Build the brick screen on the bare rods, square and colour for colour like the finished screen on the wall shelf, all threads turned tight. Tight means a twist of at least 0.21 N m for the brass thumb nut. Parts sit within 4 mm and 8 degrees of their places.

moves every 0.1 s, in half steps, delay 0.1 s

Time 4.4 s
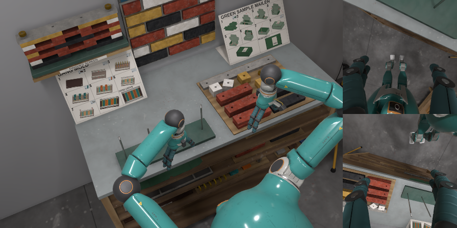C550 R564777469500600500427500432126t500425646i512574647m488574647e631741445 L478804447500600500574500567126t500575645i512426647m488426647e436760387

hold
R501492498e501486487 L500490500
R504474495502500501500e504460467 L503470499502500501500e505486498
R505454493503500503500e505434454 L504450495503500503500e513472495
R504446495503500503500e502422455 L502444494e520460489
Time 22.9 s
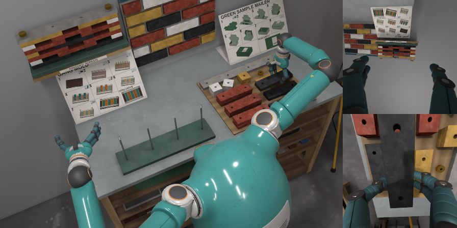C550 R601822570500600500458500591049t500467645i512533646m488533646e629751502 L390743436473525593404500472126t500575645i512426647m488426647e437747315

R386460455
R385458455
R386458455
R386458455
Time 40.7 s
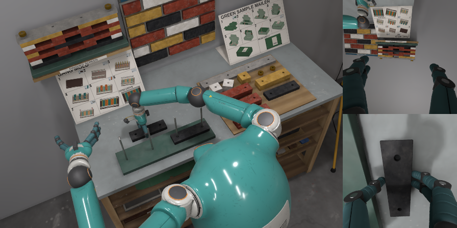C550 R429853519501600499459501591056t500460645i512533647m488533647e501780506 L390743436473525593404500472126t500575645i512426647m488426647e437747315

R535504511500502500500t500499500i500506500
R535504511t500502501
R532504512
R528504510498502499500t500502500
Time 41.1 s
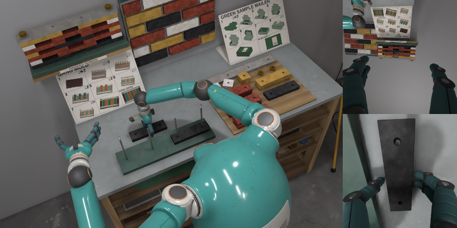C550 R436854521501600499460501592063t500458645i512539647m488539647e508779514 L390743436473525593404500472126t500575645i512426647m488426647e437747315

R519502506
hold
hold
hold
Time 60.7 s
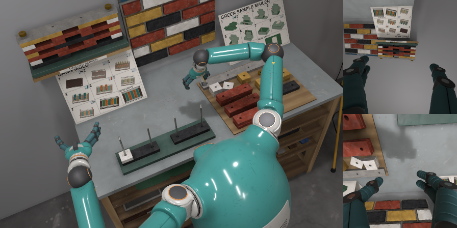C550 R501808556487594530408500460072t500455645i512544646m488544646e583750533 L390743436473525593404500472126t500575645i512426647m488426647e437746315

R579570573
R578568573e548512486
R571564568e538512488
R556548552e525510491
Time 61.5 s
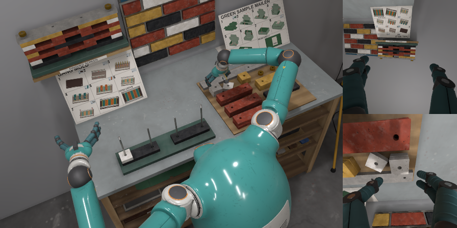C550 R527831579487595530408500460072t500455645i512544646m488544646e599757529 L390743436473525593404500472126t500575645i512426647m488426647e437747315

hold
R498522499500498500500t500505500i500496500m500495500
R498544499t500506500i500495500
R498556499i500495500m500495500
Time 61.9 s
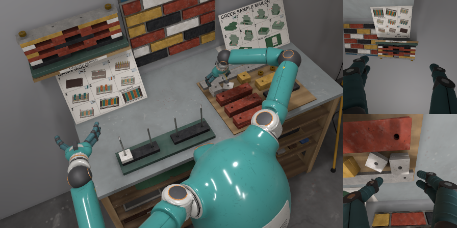C550 R527832579487594530408500460071t500455645i512544646m488543646e599758529 L390743436473525593404500472126t500575645i512426647m488426647e437747315

R500556500t500505500i500495500m500495500
R500546500t500505500i500495500m500495500
R500532500i500495500m500495500
R500516500t500504500i500495500m500495500
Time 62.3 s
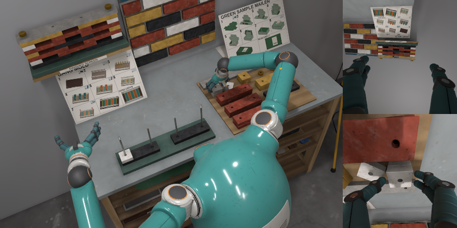C550 R527844579487594530409500459058t500462645i512538646m488537646e597761531 L390743436473525593404500472126t500575645i512426647m488426647e437747315

Rt500504500i500495500m500495500
Rt500500501i500499500m500500501
Rt500513498i500490499m500490499
Rt500527492i500480495m500480495
R500496500t500536486i500472492m500472492
R500474500t500534487
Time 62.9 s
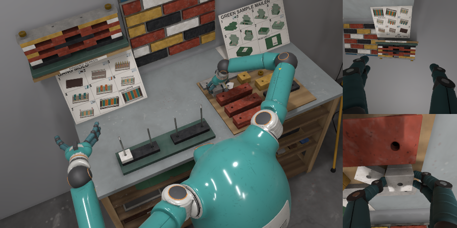C550 R527846579486594530409500460051t500466645i512534647m488533647e597762531 L390743436473525593404500472126t500575645i512426647m488426647e437747315

R497444497t500535486i500471491m500471491
R492412479
R487394460
R480390441e513464484
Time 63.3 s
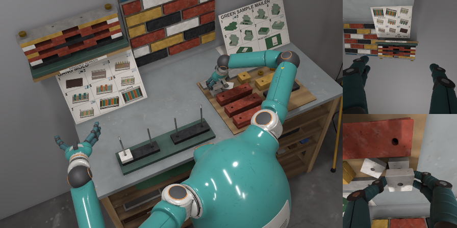C550 R526835578486594530409500459049t500467645i512533646m488533646e599759530 L390743436473525593404500472126t500575645i512426647m488426647e437747315

R476396429e506466487
R473400421e502468490
R471406416e492470494
R468420403
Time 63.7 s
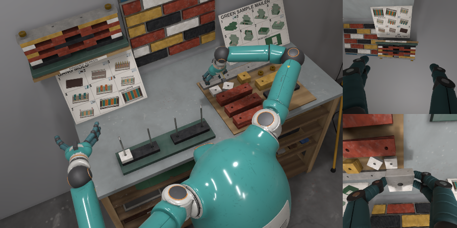C550 R521811563486594531409500459049t500467645i512533646m488533646e601751527 L390743436473525593404500472126t500575645i512426647m488426647e437746315

R464438393498502499500
R461466383
R456486379
R457496377e435476515
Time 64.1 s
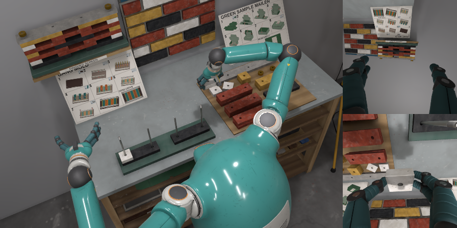C550 R514798541487594531408500460049t500467645i512533646m488533646e596746527 L390743436473525593404500472126t500575645i512426647m488426647e437746315

R460500385e427472512
R470500409
R479500437
R491502470
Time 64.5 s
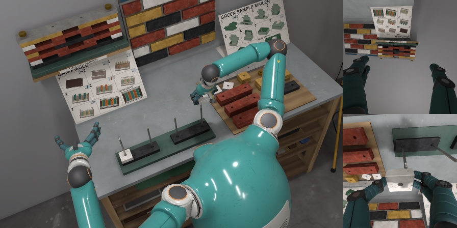C550 R506797517487594531408501460049t500467645i512533646m488533646e581741530 L390743436473525593404500472126t500575645i512426647m488426647e437746315

R497500492500500500500
R500500500
hold
hold
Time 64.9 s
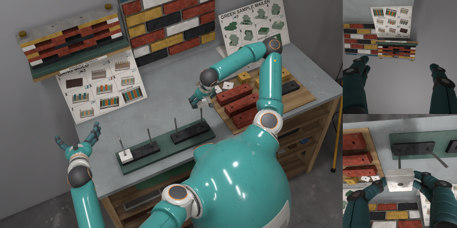C550 R505798513487594531408501460049t500467645i512533646m488533646e578740530 L390743436473525593404500472126t500575645i512426647m488426647e437746315

R500506500
R500514500
R500520500
R500526500
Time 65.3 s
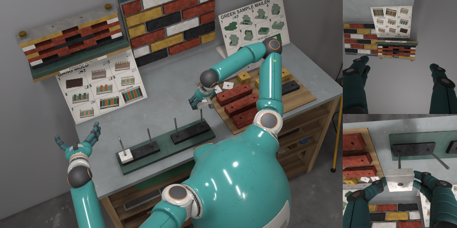C550 R505799513487594531408501460049t500467645i512533646m488533646e578741531 L390743436473525593404500472126t500575645i512426647m488426647e437746315

R500542500
R500560500
R500572500
R500576500e487532514
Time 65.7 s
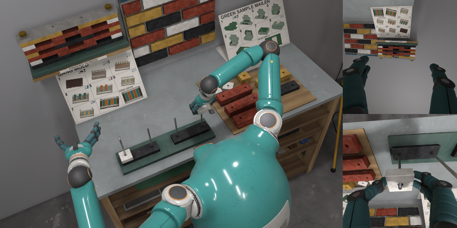C550 R505810513487594531408501460049t500467645i512533646m488533646e576745532 L390743436473525593404500472126t500575645i512426647m488426647e437746315

R502576501e486530512
R500576500
R501578498
R500576500
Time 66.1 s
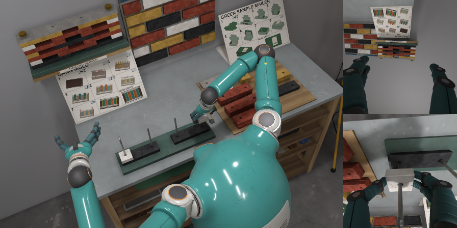C550 R505827513487594531408501460049t500467645i512533646m488533646e573752535 L390743436473525593404500472126t500575645i512426647m488426647e437746315

R500564500
R500550500
R500534500
R500520500
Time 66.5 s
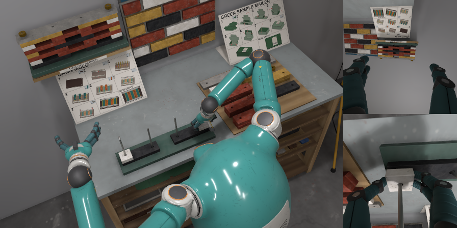C550 R505840513487594531408501460049t500467645i512533646m488533646e569761538 L390743436473525593404500472126t500575645i512426647m488426647e437746315

R502510501
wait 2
Rt500518495i500485497m500485497
Rt500499500i500499500m500499500
Rt500499500i500501500m500501500
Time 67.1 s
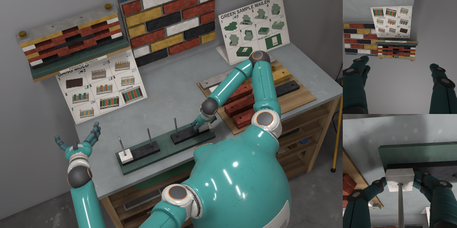C550 R505841513487594531408500460050t500467645i512534646m488533646e569763538 L390743436473525593404500472126t500575645i512426647m488426647e437746315

R500496500t500498500i500503500m500503500
R498472499t500498500i500504500m500504500
R498442499t500493500i500508500m500508500
R500406500t500490500i500509500m500509500e522438485
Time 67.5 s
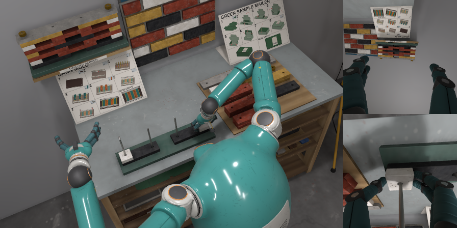C550 R505839513487594531408500460056t500463645i512536646m488536647e570761538 L390743436473525593404500472126t500575645i512426647m488426647e437747315

R500382500t500492500i500507500m500507500e528426480
R500368500
R505370504498502499500t500499501i500501500m500501500
R523392527496514500500
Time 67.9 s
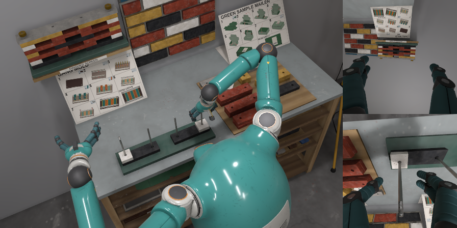C550 R505815513487594531408500460073t500454645i512544646m488544647e575748534 L390743436473525593404500472126t500575645i512426647m488426647e437747315

R542422553493530501500
R560460574489544504500
R568488584489554506500
R573504588487558505500
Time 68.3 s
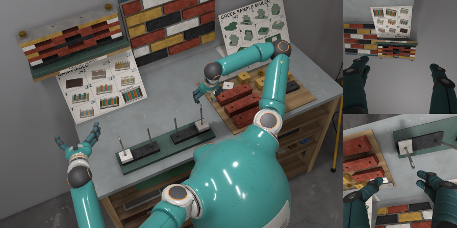C550 R513798523491596528402497479073t500454646i512544646m488544647e589743529 L390743436473525593404500472126t500575645i512426647m488426647e437747315

R571512587488558503500
R570524585488558503500
R568536584487558505500
R564550580487558505500
